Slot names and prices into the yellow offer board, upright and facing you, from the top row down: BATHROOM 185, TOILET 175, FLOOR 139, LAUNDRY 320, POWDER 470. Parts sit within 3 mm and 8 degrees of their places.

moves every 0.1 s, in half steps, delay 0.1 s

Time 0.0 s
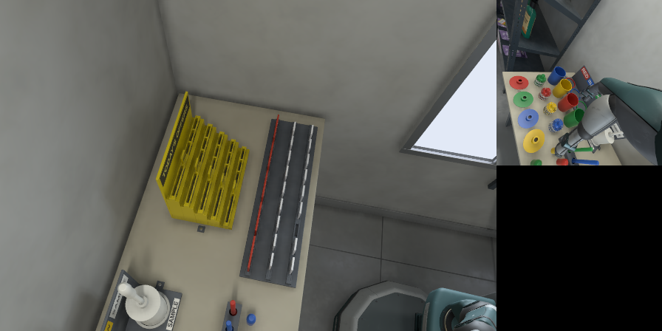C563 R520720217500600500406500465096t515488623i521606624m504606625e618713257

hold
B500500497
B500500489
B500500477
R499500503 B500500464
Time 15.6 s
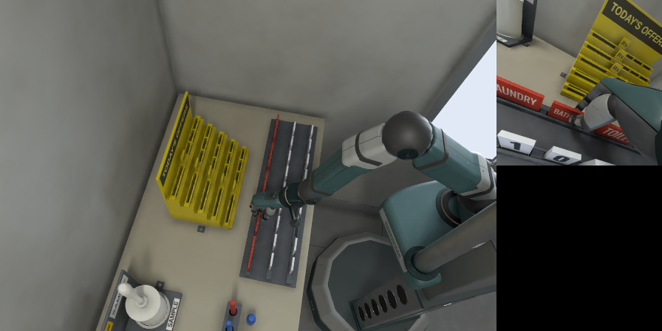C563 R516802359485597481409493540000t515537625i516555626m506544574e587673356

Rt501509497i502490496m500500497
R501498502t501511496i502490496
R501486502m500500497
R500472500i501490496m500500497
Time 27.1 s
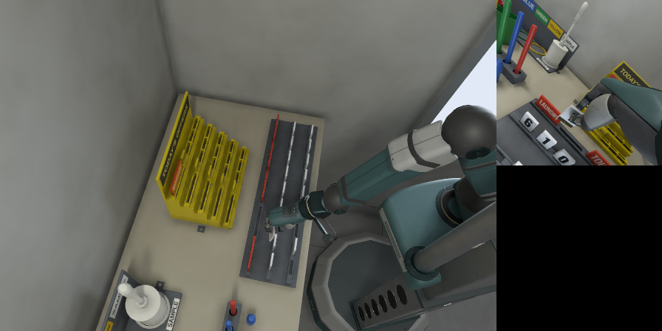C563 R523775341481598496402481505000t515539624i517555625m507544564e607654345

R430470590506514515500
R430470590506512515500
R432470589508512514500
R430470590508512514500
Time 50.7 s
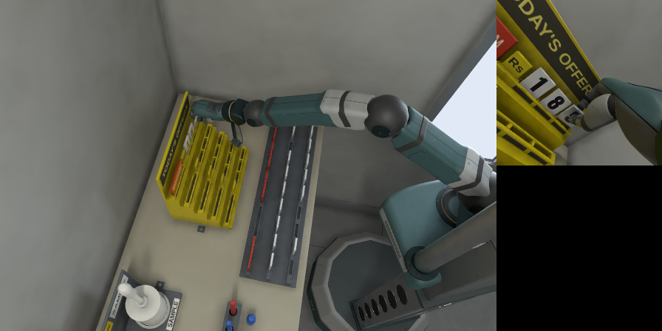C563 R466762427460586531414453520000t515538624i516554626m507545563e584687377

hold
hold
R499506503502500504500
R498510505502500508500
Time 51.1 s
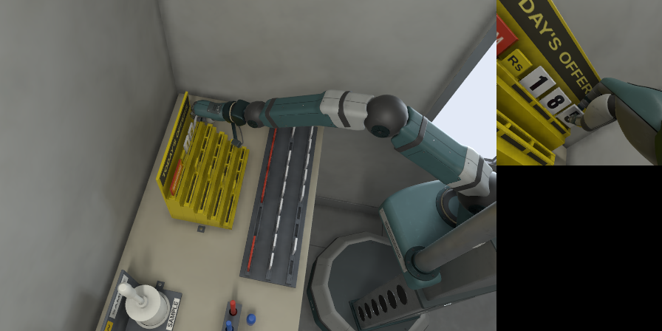C563 R466762427459585532415452520000t515538624i516554626m507545563e584687377

R498512505
R496510502t502507498i501492498
Rt500502499i500497499
R498502501t500499500i500500499
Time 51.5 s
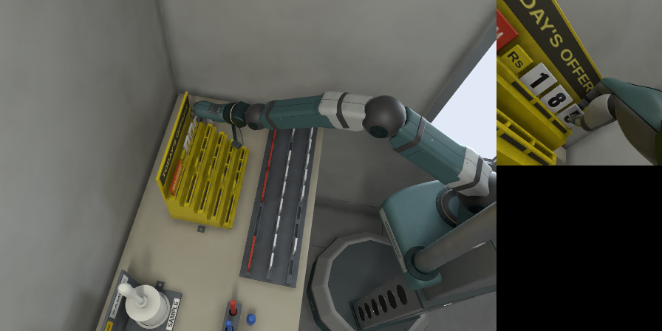C563 R466763428457584533416449519000t515538624i516556626m507545563e583688378

R500500500t500497500i500502499
R500496500t500495500i499504499
Rt500491500i499509500m500499505
R500492500t500493500m500499504
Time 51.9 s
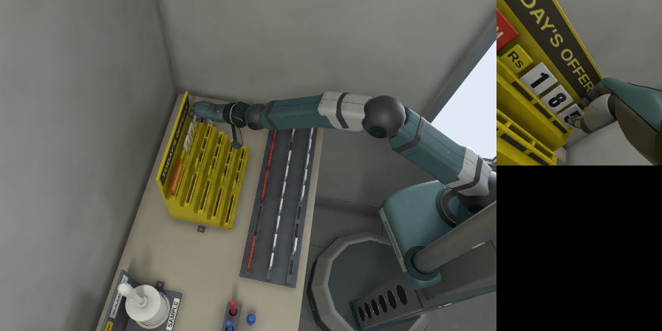C563 R466763428456584533416449519003t515534624i516559625m507545563e583689378

R500484500t500497500i499504500m500499507
R504474498500500500500
R518470488496500497500
R537476476493502495500m499500502
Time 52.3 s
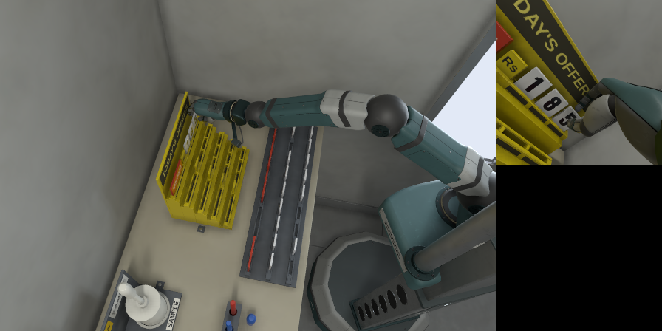C563 R466760428456584533416449519010t515529624i515565625m507543570e584687377

R559502462486502491500m499500502
R573532450483504489500m500500502
R580550446481504485500m500500502
R581554443481504485500
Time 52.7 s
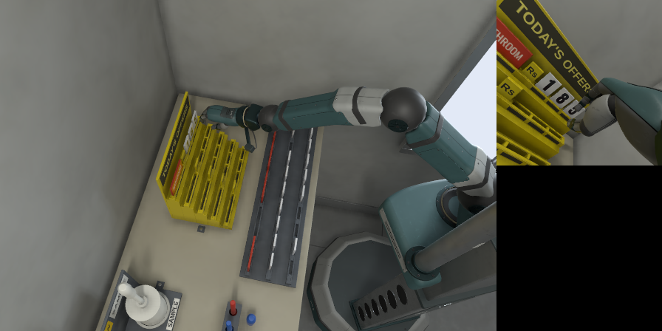C563 R479762419462589525414456526010t515529624i515565625m506543572e589677374

R581554443481504485500m500501502
R581554443481504485500
R579552444483504484500
R579552444483504484500
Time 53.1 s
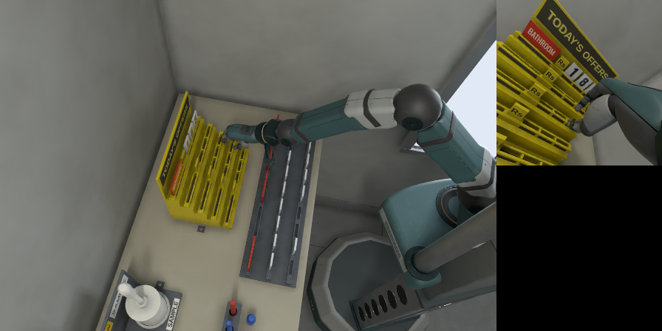C563 R495773407471595514411468533010t515529624i515565625m506543574e594670371

R579554444483504484500
R579554444483506484500
R571552451484504486500
R561548456486504487500
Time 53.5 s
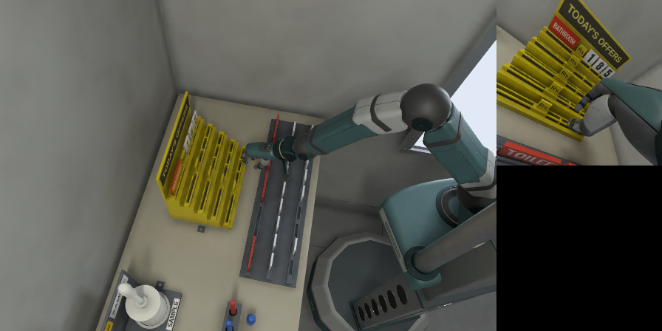C563 R512784395482598503410482539010t515529624i515565625m506544574e596666368

R547544466490504490500
R536538474491502491500
R523528483494502494500
R513518491
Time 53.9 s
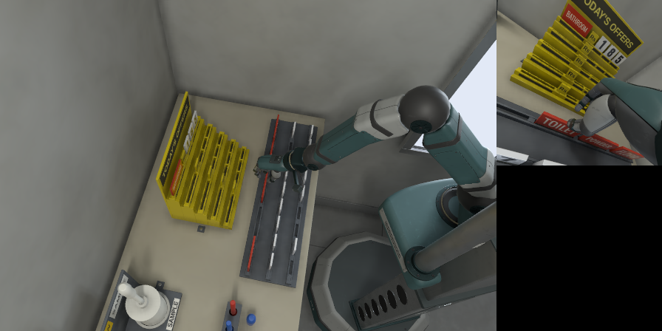C563 R521793389488599497410490542010t515529624i515565625m506544574e596666367

hold
R502504499499500498500
R500500500
hold
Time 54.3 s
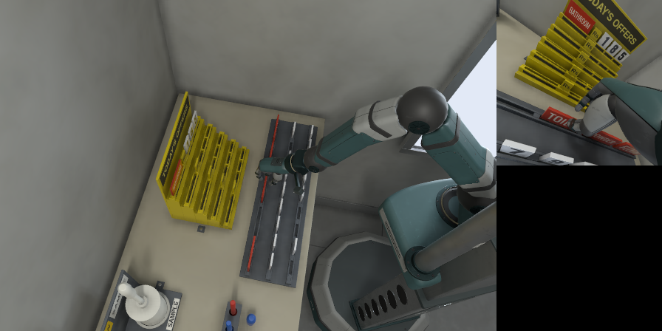C563 R522795388489599496410492542010t515529624i515565625m506544574e595667367

R500500500
R500508500
R500518500t500504500i500495500
R500528500
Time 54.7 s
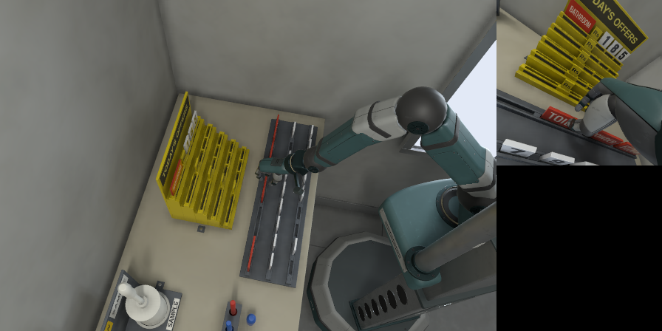C563 R522796388489599496410492542010t515529624i515565625m506544574e594668367

R500534500i500495500
R502528499t500503500i501495500
R502518499t500503500i501495500
R500508500t500503500i501495500
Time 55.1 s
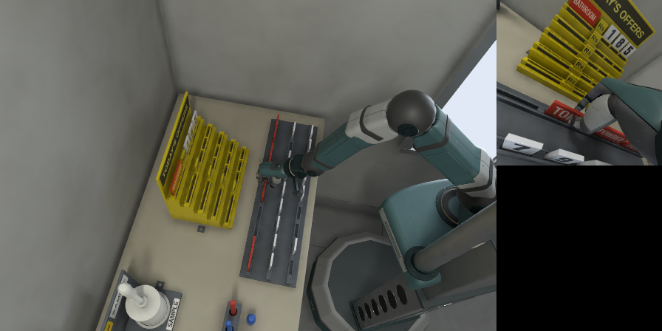C563 R522802388490599496410492542002t515534624i516558626m506544574e591672369

Rt500503500i500495500
Rt500503501i500495500
Rt500501500i500497499
Rt500505498i501494497m500500498
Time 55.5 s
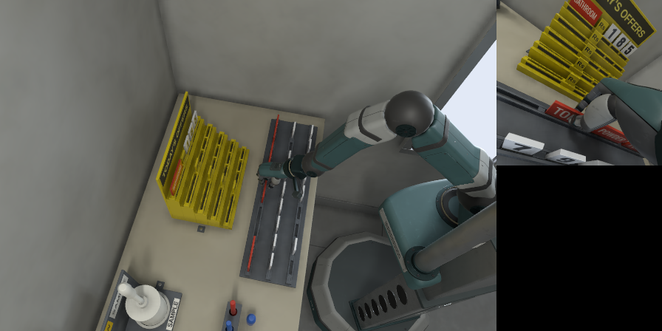C563 R522802388489599496410492542000t515536625i516554626m506544574e590673369

Rt501509496i502491496m500500497
R500488500t501510496m500500497
R500470500t501510497i501491497m500500497
R502448499m500500497
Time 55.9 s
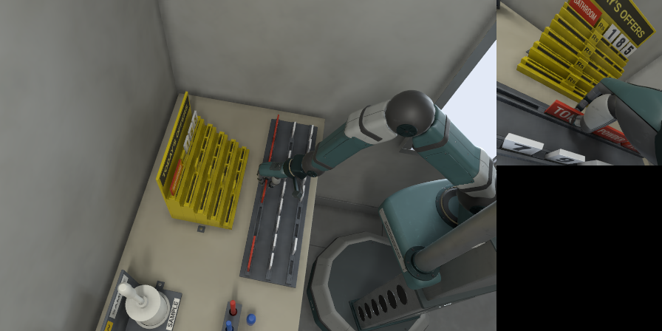C563 R522801388489599496410492542000t515537624i517553625m506544571e591672369

R499432498m500500497
R481416494501498506500i502490496m500500497
R460410485501496511500
R432422475503494519500m500500497
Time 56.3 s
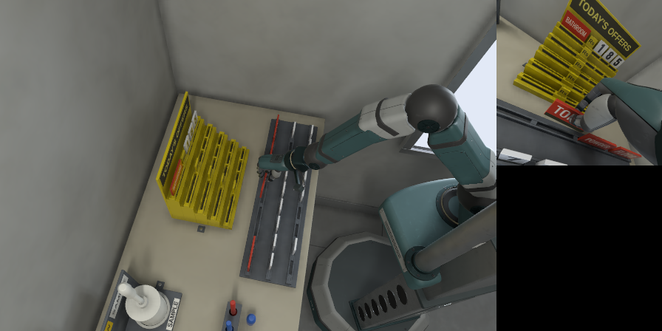C563 R520786387487599496410489542000t515537624i517553625m507544567e598664366

R412440467504492525500
R402454464503492528500m500500497
R398458462504492529500
R398456462503492530500
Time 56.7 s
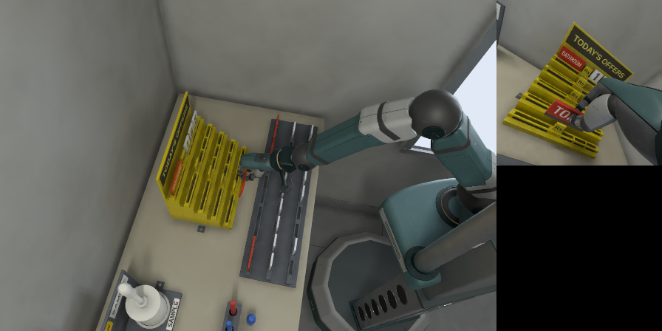C563 R502774381471596498411474537000t515537624i517553625m507544564e598662362

R401458462503492530500m500501499
R406464468501494527500
R415474477502496524500
R428488488500496518500
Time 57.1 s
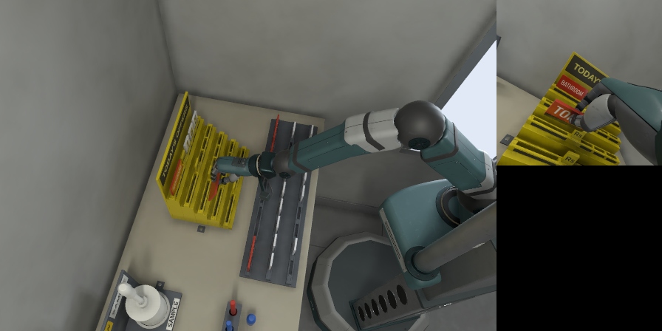C563 R481766374453588497416456532000t515537624i517553625m507545563e592668359

R442500497500498513500
R460506501500500509500
R477506503
R490504503
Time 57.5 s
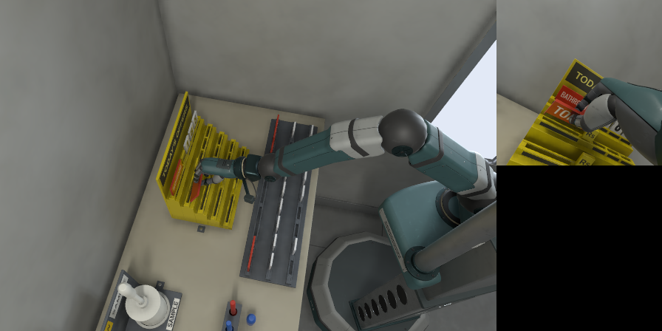C563 R470765374446584497419450531000t515537624i517553625m507545563e586675358

R498504501501500502500
hold
R502502499
hold
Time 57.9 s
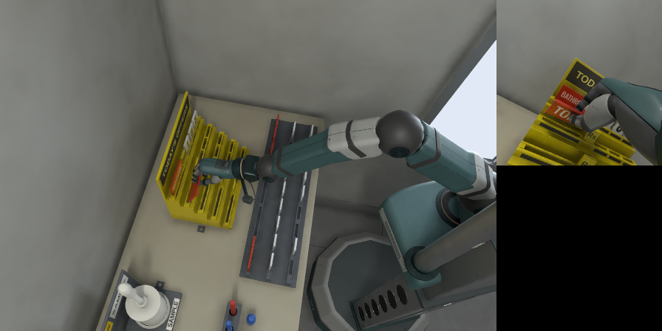C563 R469766374446584497420449530000t515537624i517553625m507545563e585677359

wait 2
R498506505491504500500
R498512510484508500500
R500514509486508499500
R504510503
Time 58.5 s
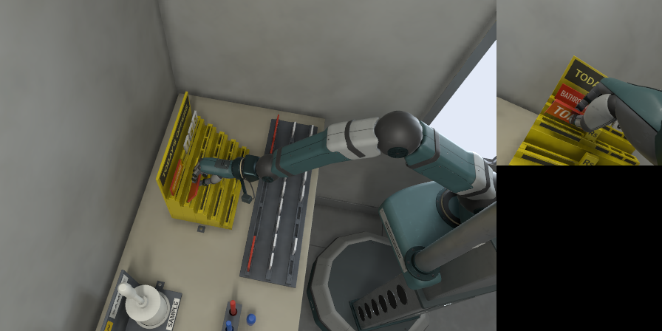C563 R469768374446584494421451535000t515537624i517553625m507545563e584678359

R505506504
R503502510499502498500t502510497i501491497
R495500512497502486500
R488498507495500473500
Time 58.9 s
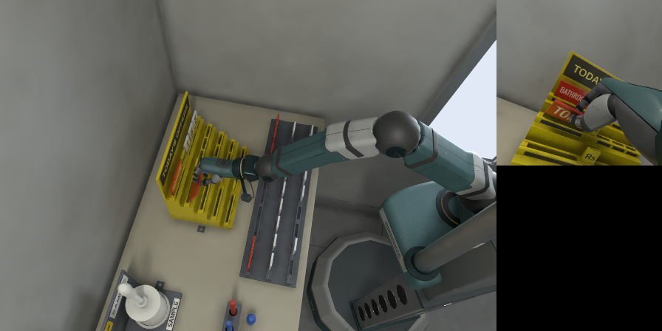C563 R469769375446584493421452538000t515537624i517553625m507545563e584678360

R484498504495500464500
R484500504495500464500
R487502505
R488506504500500496500
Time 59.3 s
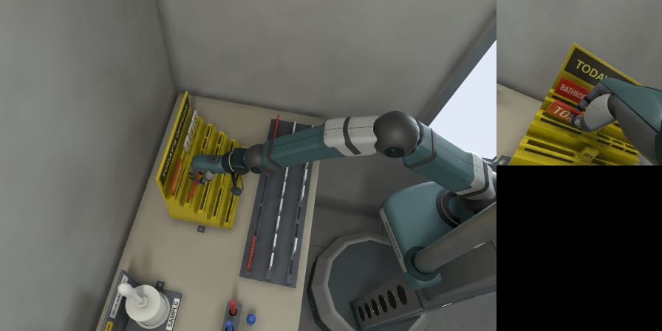C563 R467769376465593489413472540000t516537624i516553625m507545563e583679360

R492510502500500504500
R495510503501500506500
R497510499501500506500
R497506495501500506500
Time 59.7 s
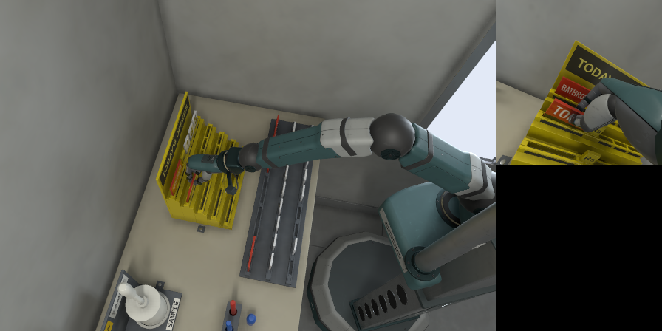C563 R465770376466593489412473540000t516537624i516553625m507545563e582681360

hold
R499502498
hold
R502500499500500500500
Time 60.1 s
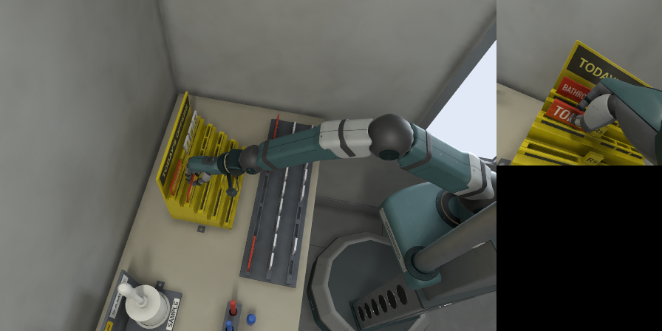C563 R465771376464593489413470539000t515537624i516553626m507545563e581682360

R500500500
R499504498501500502500
R498506496500500504500
R498508496
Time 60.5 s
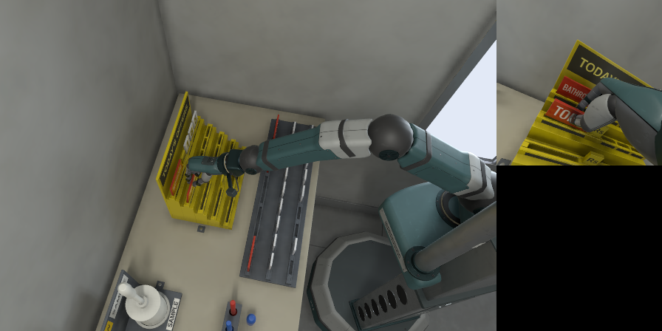C563 R464772376463592489413470539000t515537624i516554626m507545563e581682360

R497506499501500502500t501507498i501492497
Rt500502499i500497499
Rt500499500i500501500
R500500500t500497500i500503500
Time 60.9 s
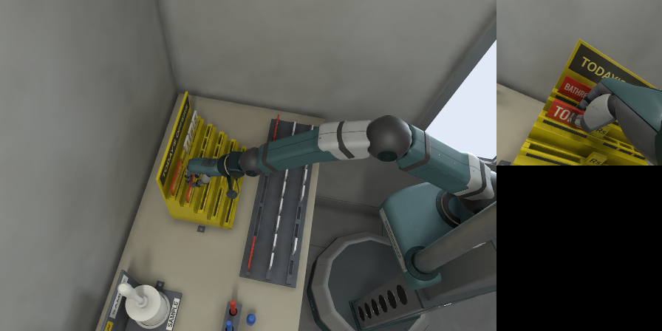C563 R464773375462592490413468539000t515537624i516554626m507545563e581683360

R500498500t500495500i499505500
R500494500t501491500i499511499m500498503
R500492500t500494500i499508499m500498505
R500484500t500498501m500499508
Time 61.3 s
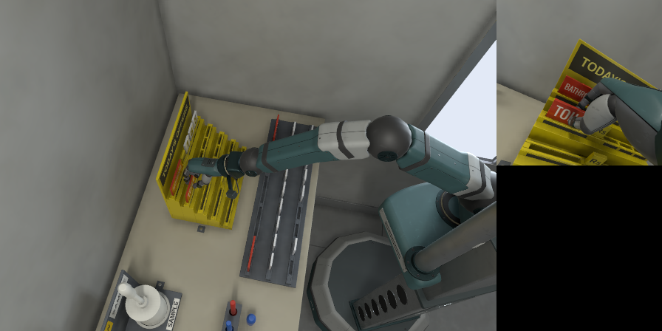C563 R464772375462592490413468539006t515532624i516560625m507544564e581683360

R504474500i500501500
R521466489501498497500t500501500m500500504
R542470477502496495500m500500502
R564494463504492491500m500500502
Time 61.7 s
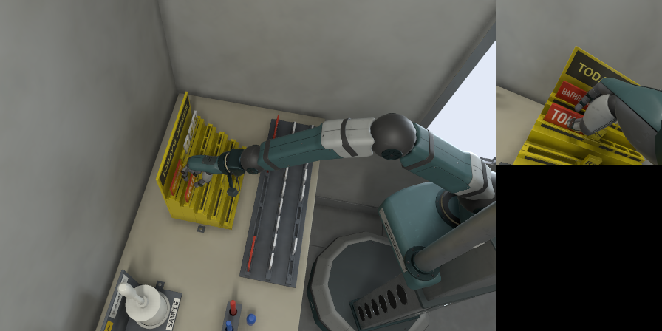C563 R465768374462592490413469539010t515529625i515565625m507543571e583679359

R581522452505490488500
R590538448505488488500m499501502
R592540447505488488500
R593540446505486488500
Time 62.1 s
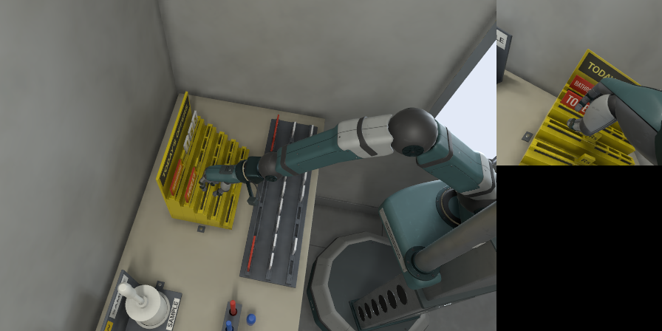C563 R481770366469595490409473532009t515530624i515565625m506543573e589670356

R592540444506486486500
R591540445506486486500
R591538445505486488500
R592540447505484488500
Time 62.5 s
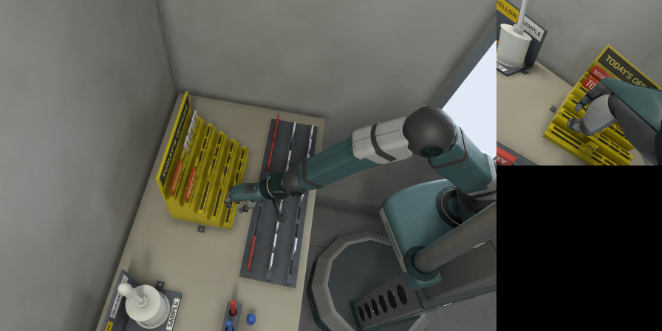C563 R500778355478597492404480522010t515530624i516565625m506544574e594664352

R589540446505484488500
R580540450505484488500
R571538455503486489500
R556536465504488491500
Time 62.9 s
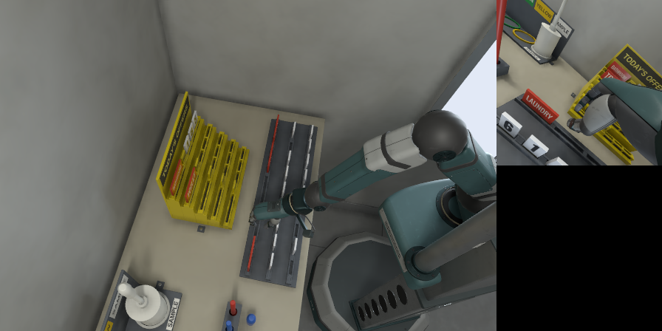C563 R518787345486599494401487511010t515530624i516565625m506544574e597662348

R542532473503490494500
R527526483502494495500
R517516489501496497500
R508508494
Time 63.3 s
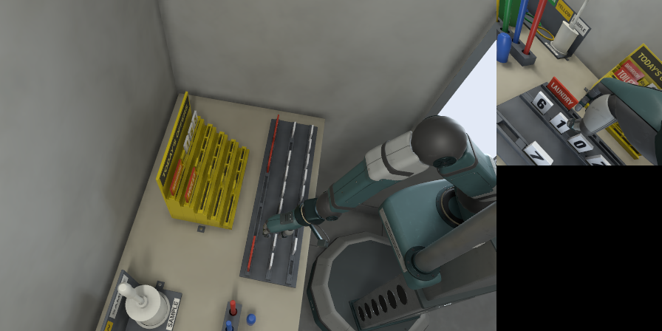C563 R528793340491600496400491504010t515530624i516565625m506544574e596663345

hold
hold
hold
R498508501
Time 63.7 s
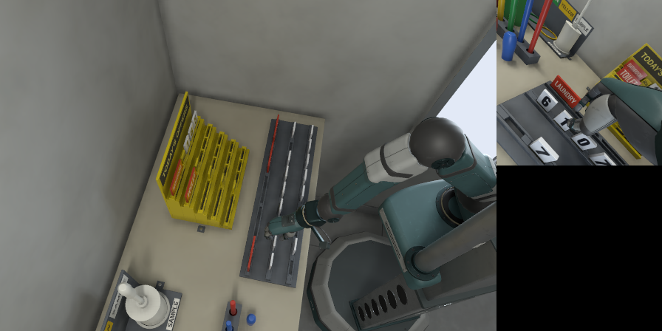C563 R529794339491600496400492503010t515530624i516565625m506544574e595663345

R498518501t500504500i500497500
R500530500
R500534500t500504500i500497500
R500530500t500504500i500497500
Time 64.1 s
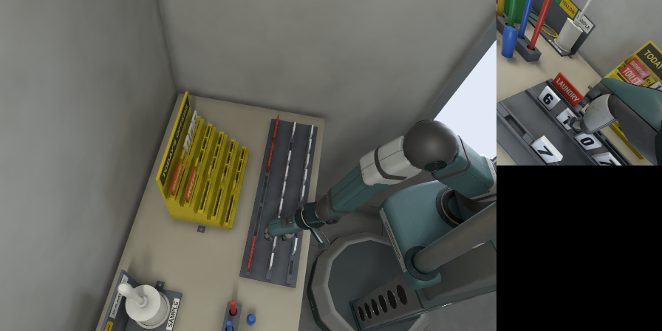C563 R529799339492600496400492503005t515533624i516563625m506544574e593665345

R500518500i500497500
R500508500t500503500i500496500
Rt499504500i500496500
Ri500496500
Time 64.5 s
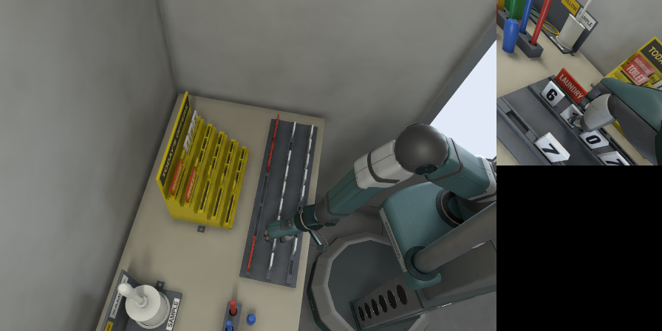C563 R528802339492600496400492503000t516537624i516559625m506544574e590669345

Rt500504500i501496500
Rt500501499i500498499
R501498502t501505498i501495498m500500498
R501486502t501509497i501491497m501500497
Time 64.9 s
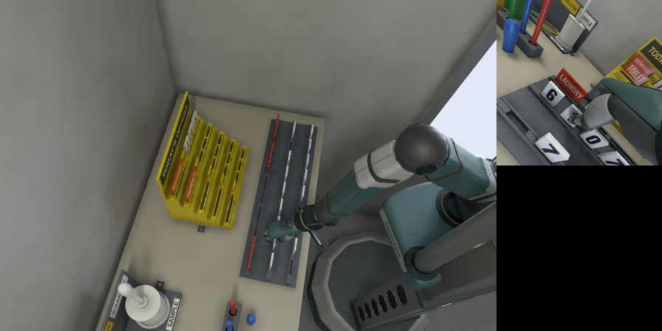C563 R528802339492600496400492503000t515538624i516557625m506544574e590669345

R500470500t501510497
R502448499m500500497
R499432503t501510497i502491497m500500497
R485418519500504504500m500500497
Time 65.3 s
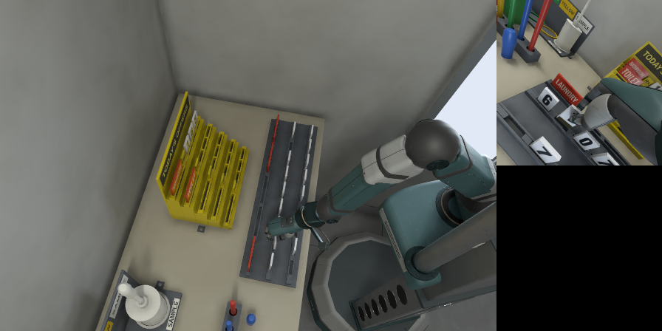C563 R529795339491600496400492503000t515539624i516556625m506544571e594665345

R470416541502508508500m500500497
R453434566502510512500
R440456584504512516500m500500497
R434470592506514520500
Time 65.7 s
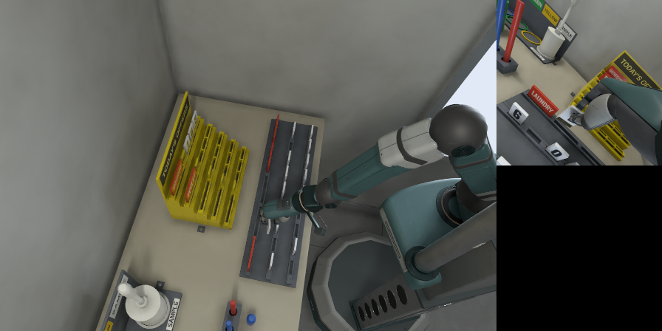C563 R521780348485599498401485508000t515540624i517556625m506544567e603657348

R433470595508514519500m500500497
R433470595508512519500
R433470595509512520500
R433472595510510519500t502509497m500501498
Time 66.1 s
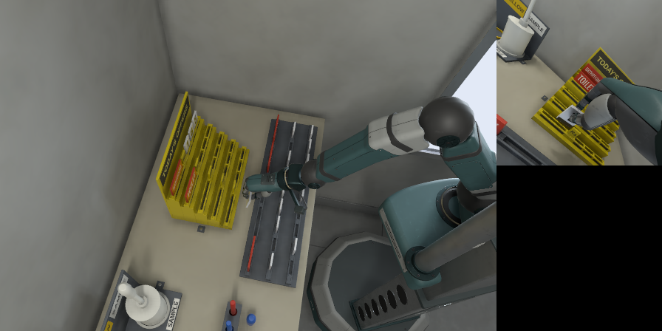C563 R507773367472596504405472516000t515540624i517556625m506544564e601659355

R434472597510510519500
R434470594510510519500
R434472592509510518500
R436478584511508517500
